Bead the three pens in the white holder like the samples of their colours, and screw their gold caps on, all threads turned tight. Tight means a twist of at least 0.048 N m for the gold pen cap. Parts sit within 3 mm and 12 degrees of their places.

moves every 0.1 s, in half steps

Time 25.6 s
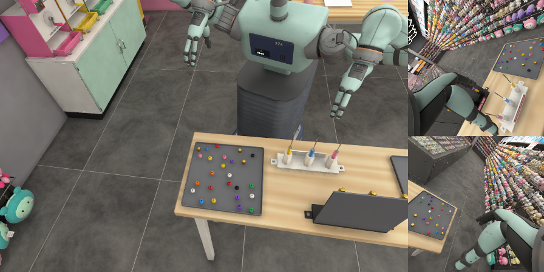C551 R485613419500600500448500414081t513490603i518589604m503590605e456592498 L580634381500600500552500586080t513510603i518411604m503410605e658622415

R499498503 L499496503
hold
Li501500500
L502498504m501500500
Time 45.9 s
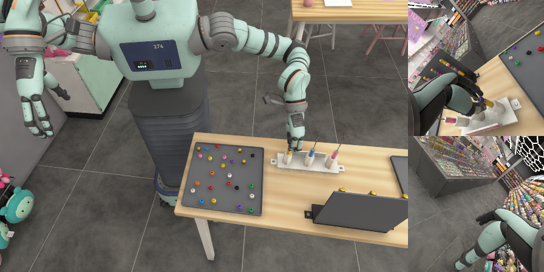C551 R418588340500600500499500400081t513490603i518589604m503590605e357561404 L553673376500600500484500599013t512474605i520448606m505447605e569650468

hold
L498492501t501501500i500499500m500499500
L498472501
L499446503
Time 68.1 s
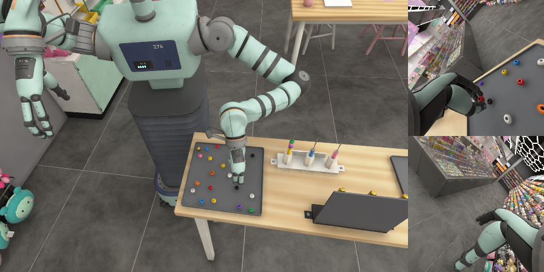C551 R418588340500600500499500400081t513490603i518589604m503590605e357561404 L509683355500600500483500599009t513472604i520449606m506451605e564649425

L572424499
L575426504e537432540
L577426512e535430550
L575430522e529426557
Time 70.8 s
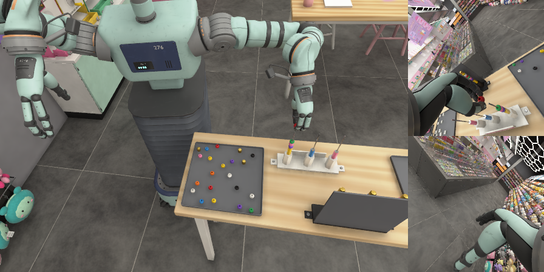C551 R418588340500600500499500400081t513490603i518589604m503590605e357562404 L553649376500600500483500599009t513472604i520449606m506451605e575632464

L500526500
L498518501
L497514504
L497514504
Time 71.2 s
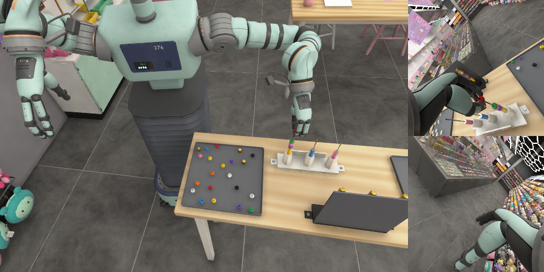C551 R418588340500600500499500400081t513490603i518589604m503590605e357562404 L553655376500600500483500599009t513472604i520449606m506451605e574635465

L499522503
L499532503
L497534504e489532505
L497526504t500499500
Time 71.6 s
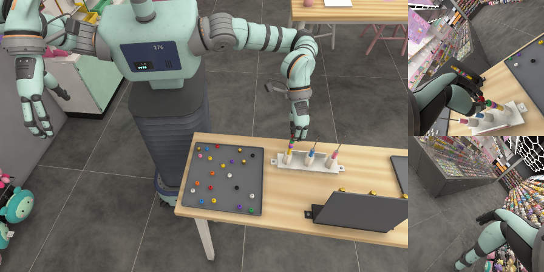C551 R418588340500600500499500400081t513490603i518589604m503590605e357561404 L553661376500600500483500599009t513472604i520449606m506451605e573641466

L499514503i500501500
L498506501t500501500i500499500m500499500
Lt500501500i500498500m500498500
Lt500502500i500497500m500497500
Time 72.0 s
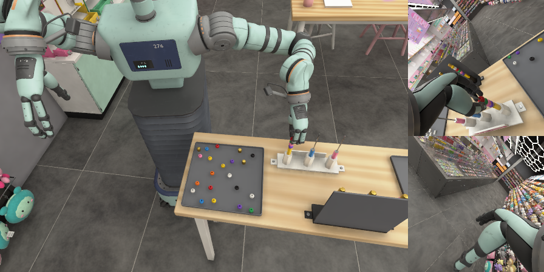C551 R418588340500600500499500400081t513490603i518589604m503590605e357561404 L553664376500600500483500599011t513473604i520449606m506450605e572643466

Lt500503500i500497500m500497500
Lt500502500m500496500
L499492503
L497474504
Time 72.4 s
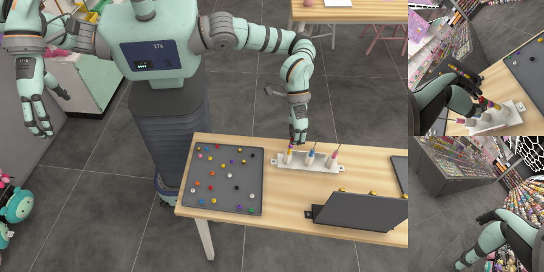C551 R418588340500600500499500400081t513490603i518589604m503590605e357561404 L553664376500600500483500599017t512475604i520445606m506446605e572642466

L496452502
L492430493
L484424481t500501500
L463456460
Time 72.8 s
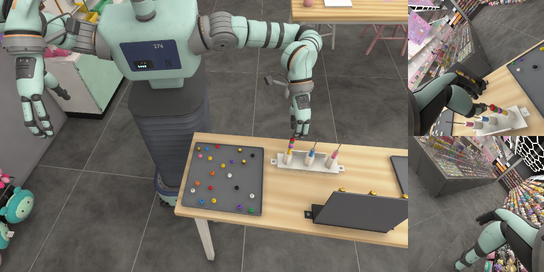C551 R418588340500600500499500400081t513490603i518589604m503590605e357561404 L552651374500600500483500599017t512475604i520445606m506445605e575631462

L444498442e507446430
L436526440e502448428
Re502498499 L431542448e498458430
L427552464e494494432
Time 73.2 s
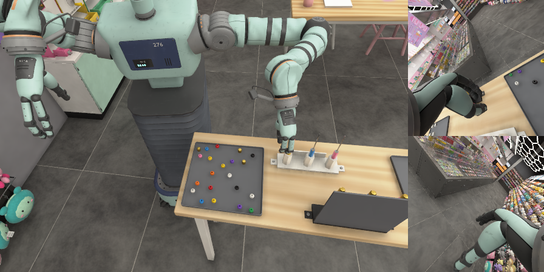C551 R418588340500600500499500400081t513490603i518589604m503590605e356560404 L541654363501600501483499599018t512476604i520445606m506445605e576619446

L424556476e487540431
L422558486
L417556497
L417558511
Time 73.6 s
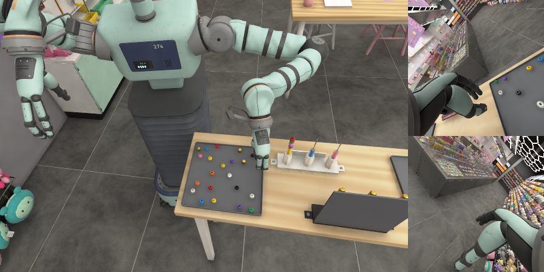C551 R418588340500600500499500400081t513490603i518589604m503590605e357561404 L522669358501600500483500599018t512476604i520445606m506445605e572630433

L421556520
L426556526
L436554528
L454546524
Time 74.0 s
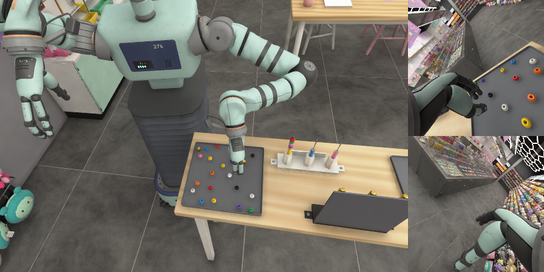C551 R418588340500600500499500400081t513490603i518589604m503590605e357561404 L508681362500600500483500599018t512476604i520445606m506445605e566645426

L472532515
L486516509500498500500
hold
hold
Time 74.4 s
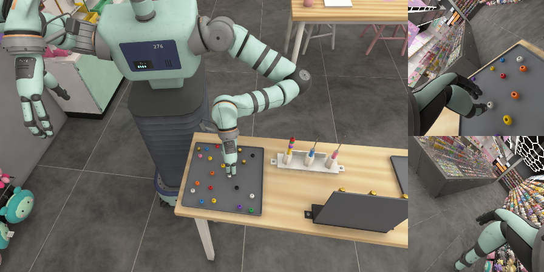C551 R418588340500600500499500400081t513490603i518589604m503590605e357561404 L503687365500600500482500598018t512476604i520445606m506445605e563650425

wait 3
L501496502
hold
L501498502
hold
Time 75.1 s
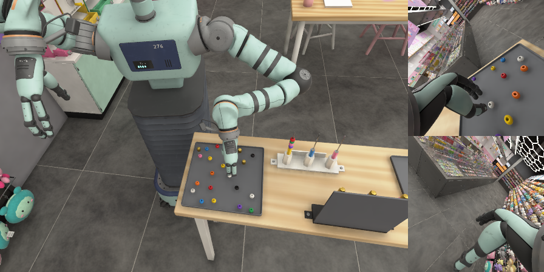C551 R418588340500600500499500400081t513490603i518589604m503590605e357561404 L503687365500600500482500598018t512476604i520445606m506445605e563650426

hold
hold
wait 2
L497518504500496500500
L497540504500492500500
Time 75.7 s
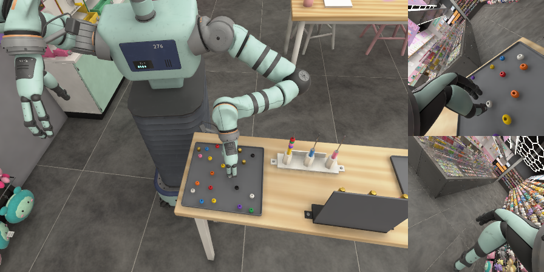C551 R418588340500600500499500400081t513490603i518589604m503590605e357561404 L503690365500600500480500598018t512476604i520445606m506445605e563651426

L499540503500488500500
L498530501498488501500t500497500i500504500m500503500
L498520501t500495500i500506500m500505500
L499510503500498500500i500506500
